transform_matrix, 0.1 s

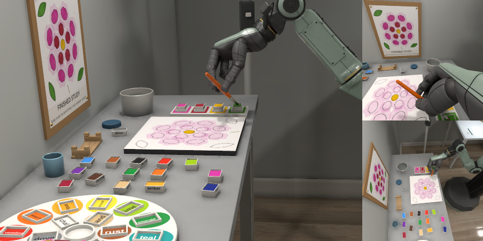R 603 53 102, 19 53 -83, 94 -35 0, 6, tips 19 43 149, 31 67 150, 8 68 149, -14 52 68. Camera 356 1390 425, 25 -93 -29, -97 -24 -5
matrix: 0.290 0.938 0.191 0.603 0.777 -0.347 0.525 0.053 0.559 -0.004 -0.829 0.102; gripper: 0.006; thumb: 0.019 0.043 0.149; index: 0.031 0.067 0.150; middle: 0.008 0.068 0.149; ring: -0.014 0.052 0.068

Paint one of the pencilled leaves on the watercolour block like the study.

matrix: 0.291 0.937 0.192 0.603 0.776 -0.348 0.525 0.059 0.559 -0.004 -0.829 0.102; gripper: 0.000; thumb: 0.022 0.060 0.143; index: 0.029 0.056 0.146; middle: 0.007 0.062 0.146; ring: -0.013 0.052 0.068
